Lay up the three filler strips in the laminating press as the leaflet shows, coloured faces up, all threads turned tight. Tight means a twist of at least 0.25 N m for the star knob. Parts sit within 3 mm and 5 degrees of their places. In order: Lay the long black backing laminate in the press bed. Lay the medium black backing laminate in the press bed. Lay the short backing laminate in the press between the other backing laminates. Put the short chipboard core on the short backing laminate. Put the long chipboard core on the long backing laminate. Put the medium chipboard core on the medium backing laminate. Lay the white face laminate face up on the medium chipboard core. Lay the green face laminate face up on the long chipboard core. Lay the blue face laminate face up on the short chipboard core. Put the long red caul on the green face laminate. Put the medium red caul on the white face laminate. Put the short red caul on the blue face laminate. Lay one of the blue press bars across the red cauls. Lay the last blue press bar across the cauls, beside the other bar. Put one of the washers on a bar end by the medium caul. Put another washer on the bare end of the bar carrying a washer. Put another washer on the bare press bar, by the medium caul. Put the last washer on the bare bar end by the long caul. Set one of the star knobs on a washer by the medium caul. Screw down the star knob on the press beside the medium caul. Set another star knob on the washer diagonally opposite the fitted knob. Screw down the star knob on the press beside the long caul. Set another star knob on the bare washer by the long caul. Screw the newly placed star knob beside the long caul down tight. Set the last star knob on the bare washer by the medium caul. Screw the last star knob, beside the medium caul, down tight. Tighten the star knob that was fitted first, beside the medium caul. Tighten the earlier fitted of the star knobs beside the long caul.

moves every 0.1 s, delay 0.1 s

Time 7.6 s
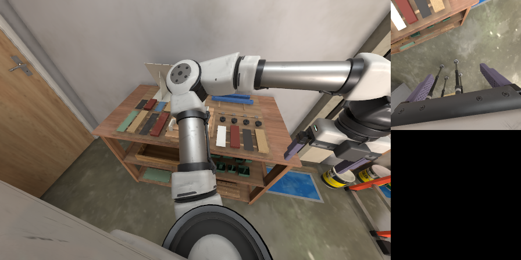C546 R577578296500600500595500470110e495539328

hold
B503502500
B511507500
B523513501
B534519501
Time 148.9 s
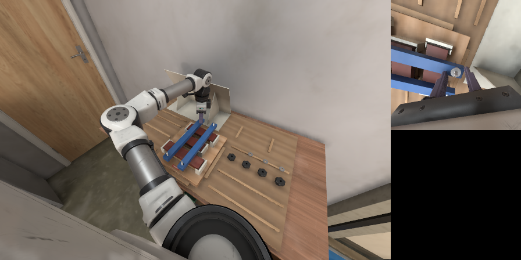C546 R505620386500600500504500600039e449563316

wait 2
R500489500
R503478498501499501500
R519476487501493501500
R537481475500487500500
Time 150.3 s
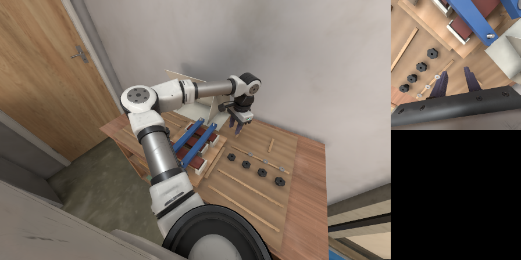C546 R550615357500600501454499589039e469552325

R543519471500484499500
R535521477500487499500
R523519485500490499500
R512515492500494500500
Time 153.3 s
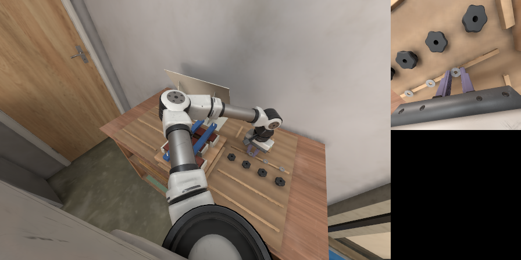C546 R569638345500600500433500574022e482560332

R474469496
R458471494
R446477492
R441481491
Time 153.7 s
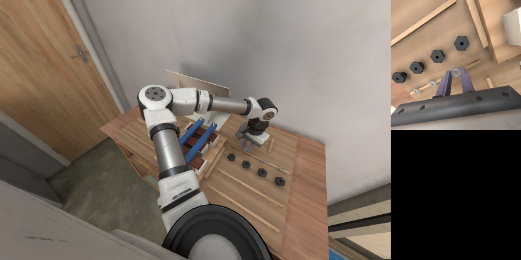C546 R552626342500600500433500574022e466553324

R439482492
R438483491
R438484491
R438485491
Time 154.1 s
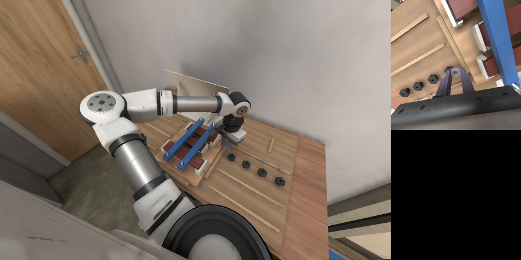C546 R526618338500600500433500574022e443549305

R438486492
R438487491
R438487491e469507445
R438487492
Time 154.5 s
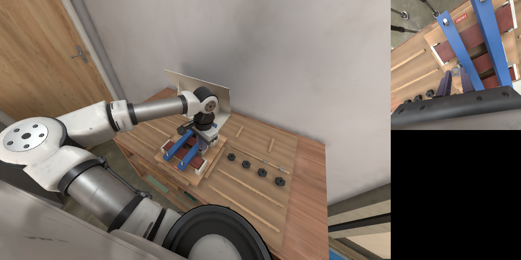C546 R499612333500600500433500574022e426550280

R439488492
R444489492
R451491493
R464495496
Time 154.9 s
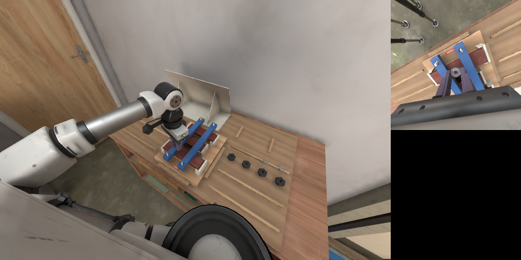C546 R475607329500600500433500574022e420554259

R476499497
R488500499
hold
hold
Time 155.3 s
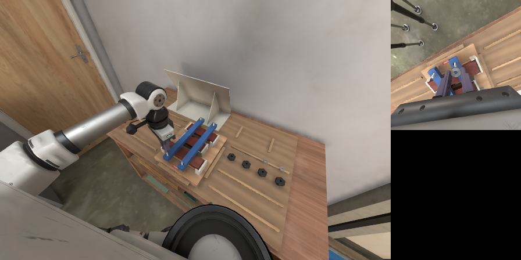C546 R468607328500600500433500574022e419555254

hold
R501506500
R502513499
R502515500
R500514500501500500500
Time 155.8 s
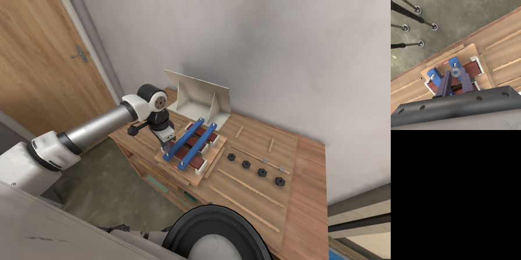C546 R469610328500600500433500574022e418556255

R500511500
R500508500
hold
hold
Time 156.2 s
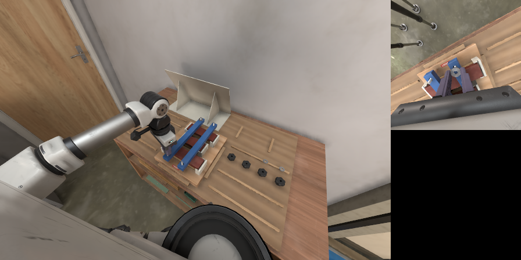C546 R469615328500600500433500574022e418558254

R500500500
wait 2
R499501500
hold
R500503500
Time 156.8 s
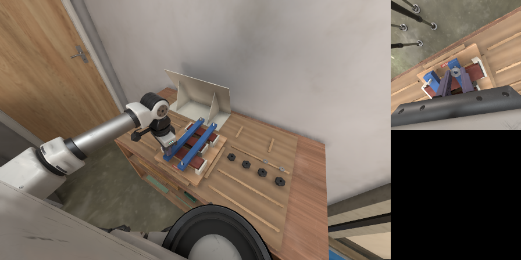C546 R469615328500600500433500574022e418558254

R500505500
R500505500
R500505500
R500506500
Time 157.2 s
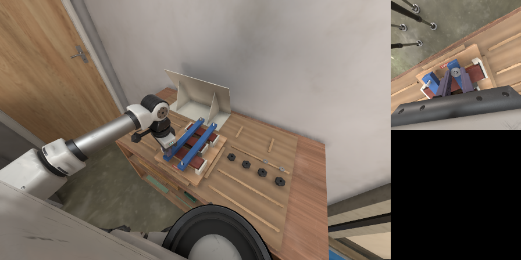C546 R469617328499600500433499574022e418559254

R500506500
R500505500
R500504500
R500503500
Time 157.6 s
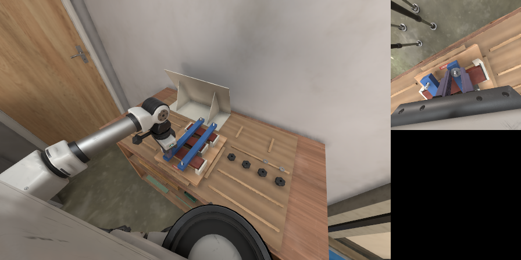C546 R469619328500600500433500574022e417561255

hold
hold
R500500500500500499517
hold
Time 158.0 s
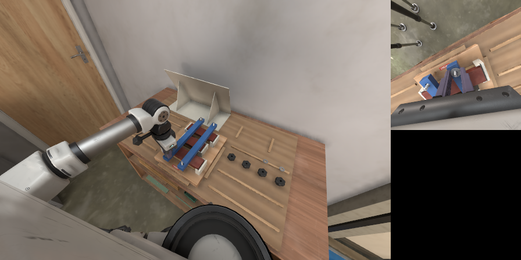C546 R469620328500600500433500574022e417561254

hold
hold
hold
hold
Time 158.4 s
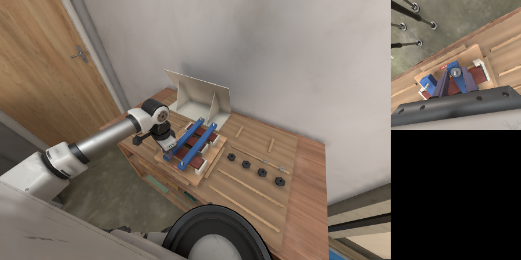C546 R469620328500600500433500574039e417561254

hold
hold
R500489500499500500500
R504479500499500501500
R521476501
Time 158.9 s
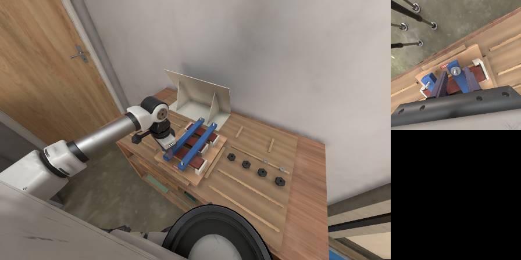C546 R469615328500600500433500574039e418558255

R540479501
R553488502
R559498502
R561503502
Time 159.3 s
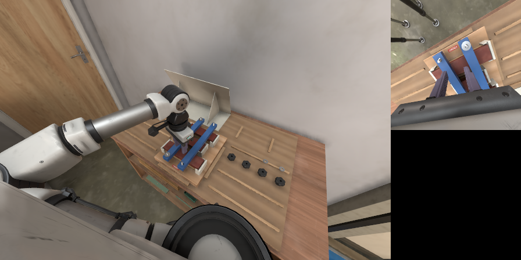C546 R490610330499600499433500574039e423551271

R561505502
R561507502
R561508502
R560508502e537502553
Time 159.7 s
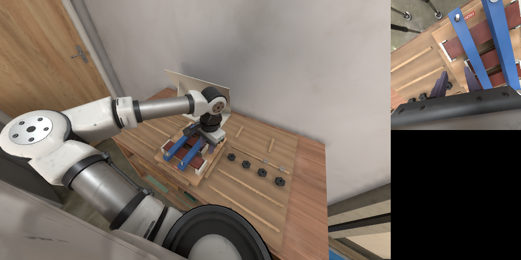C546 R517612331499600499433500574039e436546295

R560509502e540516555
R560511502e546515551
R561511502
R560511502
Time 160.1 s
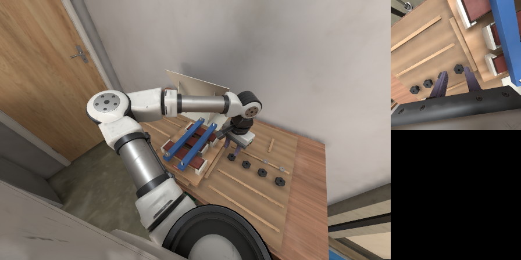C546 R544617332499600499433500574039e456550317

R560511502
R560512503
R558512503
R552512502
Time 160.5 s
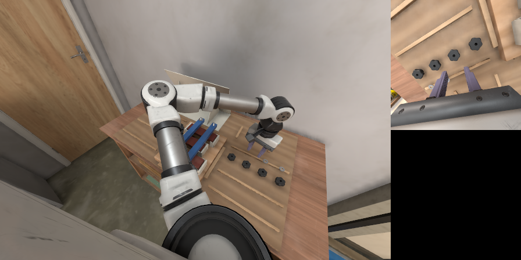C546 R570622334499600499433500574039e481552330

R545511502
R532509502
R520507502
R509504501
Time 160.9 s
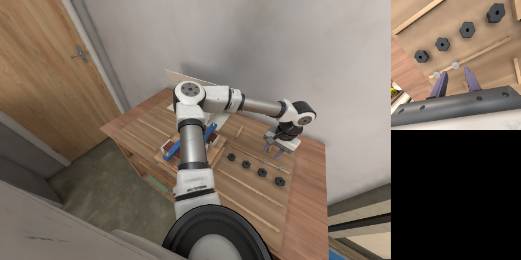C546 R585626334499600499433500574039e496555334

hold
hold
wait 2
R500508501
R499516502501500499500
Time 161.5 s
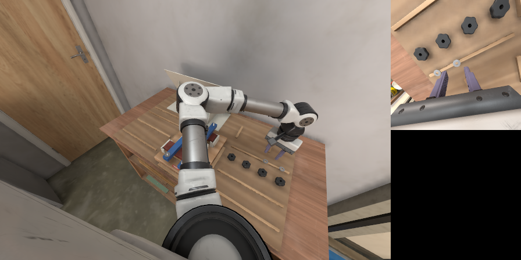C546 R585627334500600500433500574039e497556334

R499522502
R499523501
R500522500
R500519500
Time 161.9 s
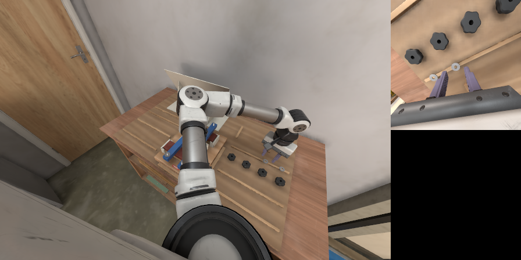C546 R585636335500600500433500574039e497560335

R500514500
R500509500
R500505500
hold
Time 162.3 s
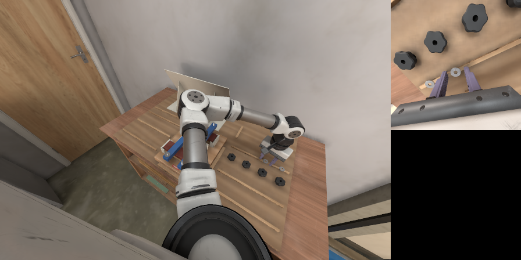C546 R585642335500600500433500574039e497562335

hold
R500500500500500500479
hold
R500500500499500500500
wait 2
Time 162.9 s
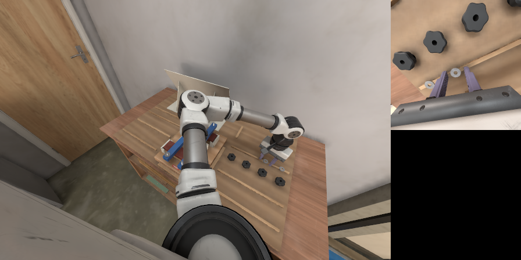C546 R585642335500600500433501574039e497563335

hold
hold
hold
hold
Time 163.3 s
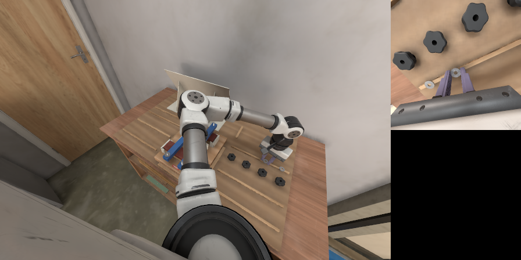C546 R585642335500600500433501574022e497563335

R500491500501500501500
R499481501501501501500
R491471506500505500500
R479466514500509500500
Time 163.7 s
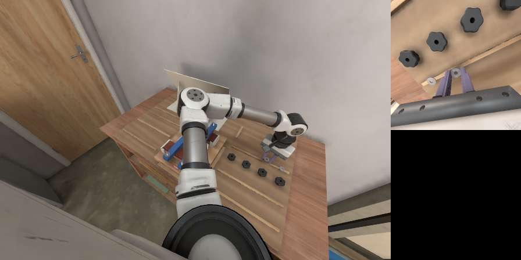C546 R583634336500600500435499576022e495558334

R466468523500513500500
R456472529500517501500e456493489
R451476532499518501500
R450478534499518500500
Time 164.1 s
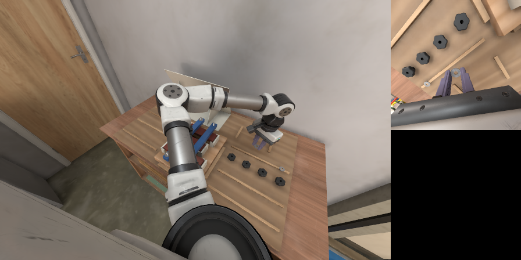C546 R565621348500600500454500589022e478555329

R450479534500518500500
R449480534500518501500
R449481534500518501500
R450482534500518500500
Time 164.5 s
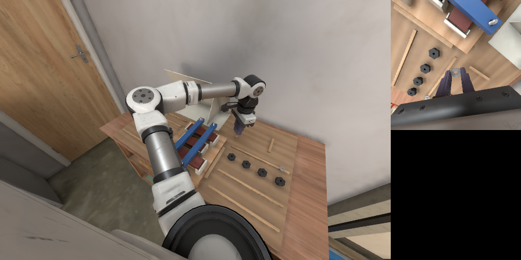C546 R543613362500600500480500598022e462554322

R454485531500517500500
R459488527500515501500
R470493520501511501500
R481497513501507500500
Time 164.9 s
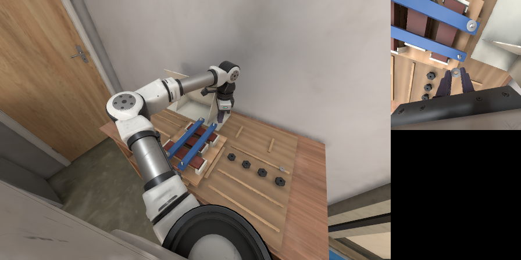C546 R525607373500600500502500600022e455555318

R491499507
hold
hold
hold
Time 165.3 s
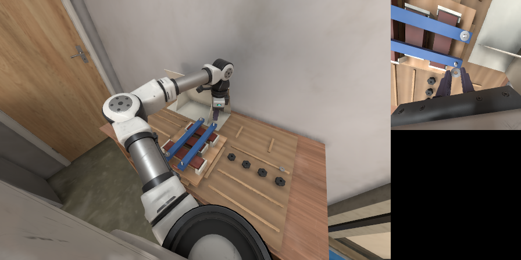C546 R523607375500600500505500600022e454555317

R499506500
R498512500499500500500
R499515500
R500514500
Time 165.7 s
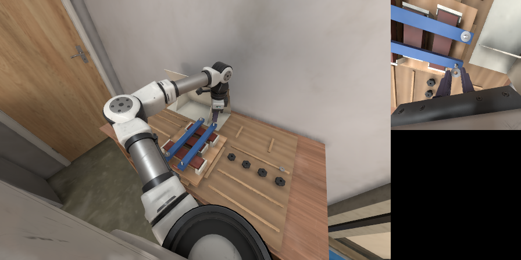C546 R522611375500600500504500600022e454557317

R500511500
R500508500
hold
R500501500
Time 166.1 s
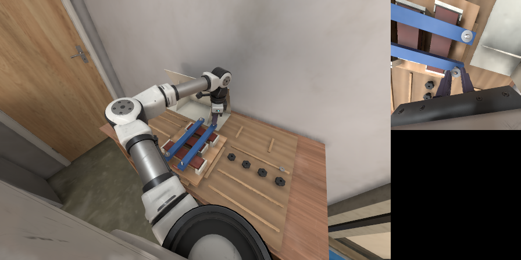C546 R522615375500600500505500600022e453559318

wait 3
R500500501
R500502501
R500504500
R500505500
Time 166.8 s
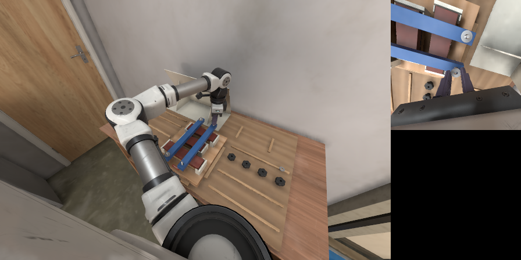C546 R522616375500600500505500600022e453559318

R500505500
R500505500
R500506500
R500506500
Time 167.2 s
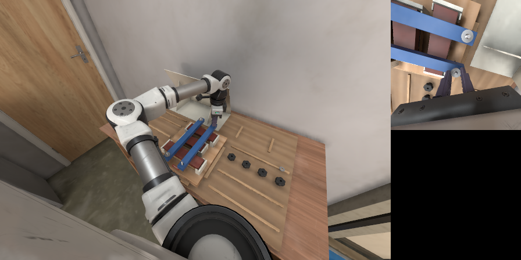C546 R522618375500600500505500600022e453560318

R500505500
R500504500
hold
hold
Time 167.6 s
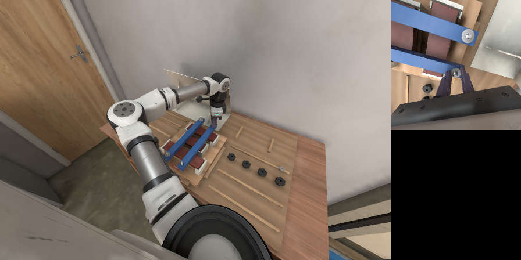C546 R522620375500600500505500600022e453561318

hold
R500500500501500500517
hold
hold
hold
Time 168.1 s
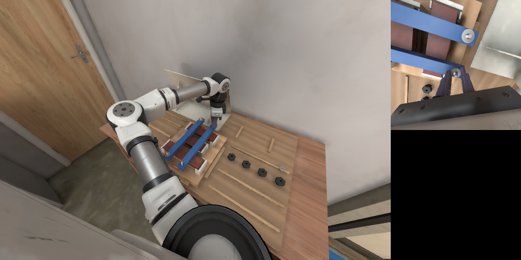C546 R522620375500600501505499600025e453561318

hold
hold
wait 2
R500488500
R503477498499499499500
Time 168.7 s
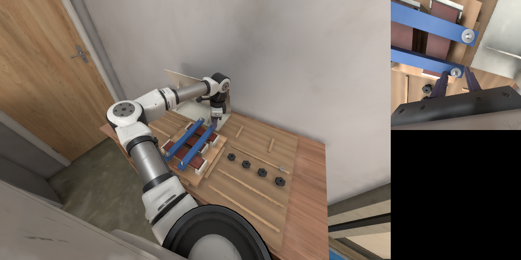C546 R522619375500600500505500600039e453560318

R518475487499494500500
R535479476500489500500
R546490468500486500500
R550499465500485500500
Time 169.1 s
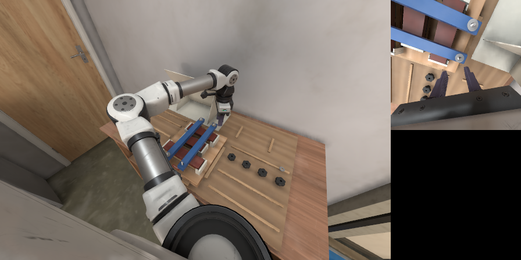C546 R533609368500600500493500600039e459554320

R551506464500485500500
R551509464500486500500
R551511464499486500500
R550512464499485500500
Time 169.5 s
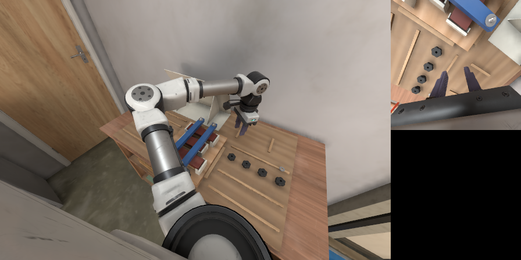C546 R555612353500600500471500596039e472551326

R551512464500485499500
R550513465500485499500
R550515465500485500500e547503511
R549516466500486500500
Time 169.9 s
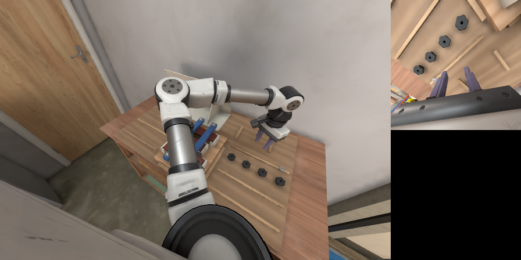C546 R578618338500600500450500587039e492551332

R545515469500487499500
R538513473500488499500
R528511480500491500500
R518508488500495500500
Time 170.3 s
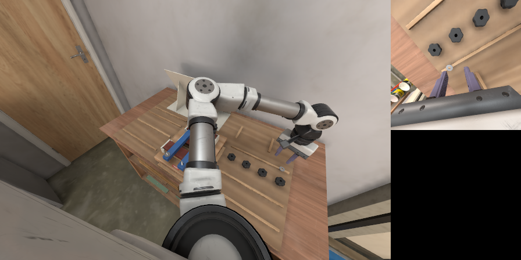C546 R596624325500600500435500576039e510552333

R508504495500498499500
hold
R500500500
hold
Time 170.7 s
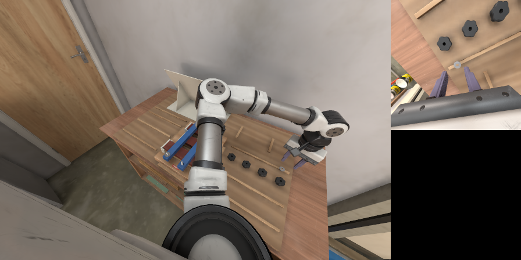C546 R600626323500600500433500574039e512553333

R500502500
R501508502
R502516505
R503522505
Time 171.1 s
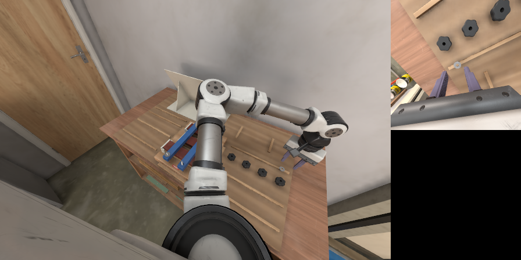C546 R600628324500600500433500574039e512555334

R502524503
R501522501
R500520500
R500515500
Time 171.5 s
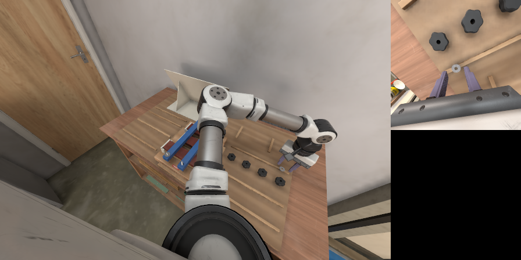C546 R601638325500600500433500574039e514559335

R500510500
R500505500
hold
hold
